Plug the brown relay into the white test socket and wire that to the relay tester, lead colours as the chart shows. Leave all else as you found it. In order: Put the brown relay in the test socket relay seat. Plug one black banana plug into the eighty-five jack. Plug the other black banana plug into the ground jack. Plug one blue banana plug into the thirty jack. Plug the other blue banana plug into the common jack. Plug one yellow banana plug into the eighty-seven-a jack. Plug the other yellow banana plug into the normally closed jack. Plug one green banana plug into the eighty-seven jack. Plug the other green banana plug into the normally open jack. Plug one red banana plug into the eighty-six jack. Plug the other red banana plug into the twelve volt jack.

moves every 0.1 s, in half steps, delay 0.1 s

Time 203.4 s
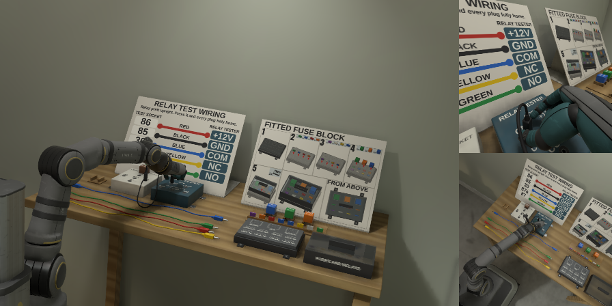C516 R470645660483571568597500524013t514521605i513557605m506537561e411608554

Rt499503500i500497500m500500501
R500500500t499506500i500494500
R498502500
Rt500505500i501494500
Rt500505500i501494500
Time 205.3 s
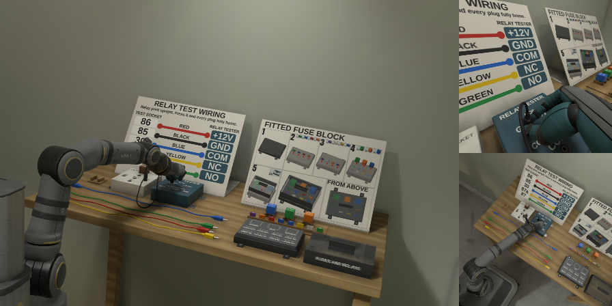C516 R470646660483571569597500524000t513530604i513548605m506537555e411608554

R501522502m500501498
R499524504
R500518502
hold
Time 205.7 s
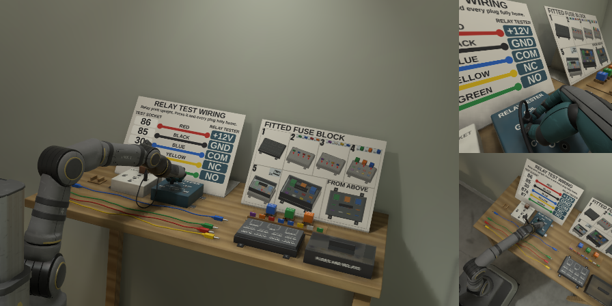C516 R470647660483570569597500524000t514530604i514548605m506538553e411608554

hold
R500512502t500513496i502486495
R500510502t499500500i500499500
R499506504t500499500i500501500
R500500500t500499500i500501500
R503480486500500500500t500498499i500502499
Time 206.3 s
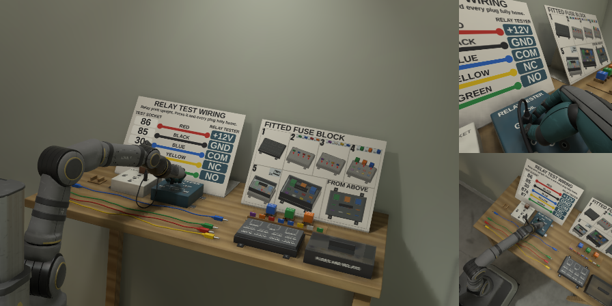C516 R470648660483571569597500524003t515528604i513550606m506538552e411608554

R508460469t500498500i500502500
R504428453500492500500t499493500i499508499m500499504
R492404450500480500500i499507500m500499503
R463390458500466500500t498495500m500499506
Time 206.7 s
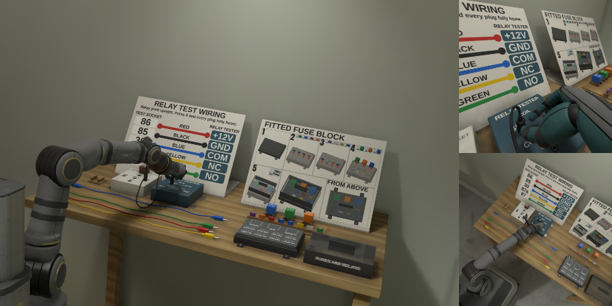C516 R470642656482571569597500525007t515525604i513553605m506537553e411607550

R432398468500458500500t499498500m499499506
R398430488501454502500m499500505
R371466504501454502500m500500504
R358496515500456502500m500500502
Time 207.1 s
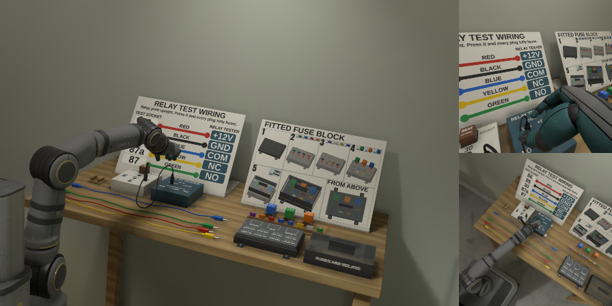C516 R460625649468570563589500546014t513521604i513558605m505536560e410606541

R352508520500458502500m500500501
R352510522500460502500
R352512522501460502500
R354518521502458500500
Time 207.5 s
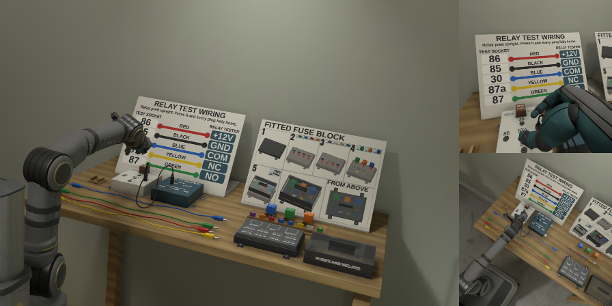C516 R434625652452570553575501567014t513520604i513559605m505536562e408605537

R361530518500456500500m500501501
R380554517500456502500
R403582515500456502500
R435604510501458502500
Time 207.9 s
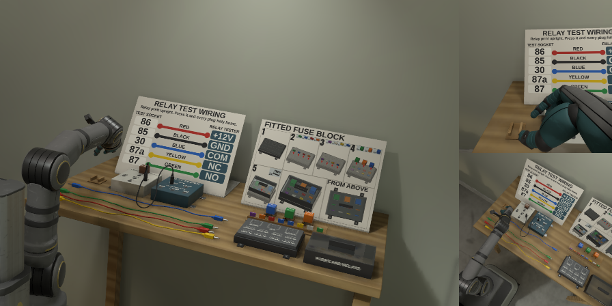C516 R409630655440570539555500583014t513520604i513559605m505536562e407605537

R459614508501462502500
R478600505502470500500
R487578503500480500500
R496546501500488500500
